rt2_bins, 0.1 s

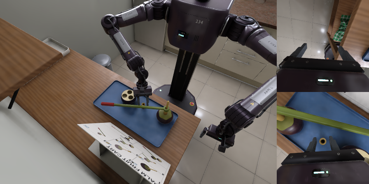R 498 -92 42, 40 28 -87, 58 -81 0, 43. L 520 342 60, 0 0 -100, 0 -100 0, 110. Base. Camera 927 151 881, -49 -31 -82, -50 86 -3

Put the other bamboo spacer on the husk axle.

0 127 128 126 128 128 128 156 128 128 128 128 128 128 0 128 128 128
